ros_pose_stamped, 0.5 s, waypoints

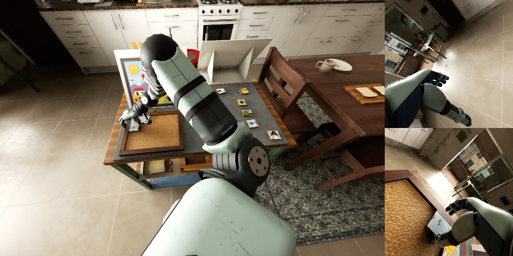R 572 -182 46, 13 14 -98, 73 66 19, 58, tips 13 3 104, 20 73 105, 6 73 105, -8 36 47. L 453 380 261, 0 0 -100, -99 -15 0, 81, tips 13 10 103, 18 -89 104, 3 -89 105, -11 -90 102. Base. Head -53 55. Camera 97 -56 576, 34 -46 -82, -80 -60 0
right_pose: {position: {x: 0.5717, y: -0.1820, z: 0.0456}, orientation: {x: 0.402, y: 0.910, z: 0.091, w: 0.034}}
right_gripper: {position: 0.0575}
right_thumb: {thumb_x: 0.0125, thumb_y: 0.0031, thumb_z: 0.1045}
right_index: {index_x: 0.0200, index_y: 0.0732, index_z: 0.1052}
right_middle: {middle_x: 0.0056, middle_y: 0.0733, middle_z: 0.1053}
right_ring: {ring_x: -0.0083, ring_y: 0.0361, ring_z: 0.0473}
left_pose: {position: {x: 0.4532, y: 0.3797, z: 0.2606}, orientation: {x: -0.759, y: 0.651, z: 0.001, w: 0.002}}
left_gripper: {position: 0.0806}
left_thumb: {thumb_x: 0.0126, thumb_y: 0.0103, thumb_z: 0.1033}
left_index: {index_x: 0.0177, index_y: -0.0890, index_z: 0.1043}
left_middle: {middle_x: 0.0034, middle_y: -0.0895, middle_z: 0.1053}
left_ring: {ring_x: -0.0105, ring_y: -0.0901, ring_z: 0.1021}
base: {forward: 0.0000, left: 0.0000, turn_left: 0.000}
head: {pan: -0.930, tilt: 0.960}

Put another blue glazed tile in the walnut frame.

right_pose: {position: {x: 0.5644, y: -0.1890, z: 0.0532}, orientation: {x: 0.408, y: 0.908, z: 0.090, w: 0.034}}
right_gripper: {position: 0.0615}
right_thumb: {thumb_x: 0.0125, thumb_y: 0.0022, thumb_z: 0.1045}
right_index: {index_x: 0.0201, index_y: 0.0762, index_z: 0.1051}
right_middle: {middle_x: 0.0056, middle_y: 0.0764, middle_z: 0.1053}
right_ring: {ring_x: -0.0083, ring_y: 0.0346, ring_z: 0.0509}
left_pose: {position: {x: 0.4533, y: 0.3794, z: 0.2608}, orientation: {x: -0.759, y: 0.651, z: 0.001, w: 0.002}}
base: {forward: -0.0001, left: 0.0000, turn_left: 0.000}
head: {pan: -0.927, tilt: 0.960}
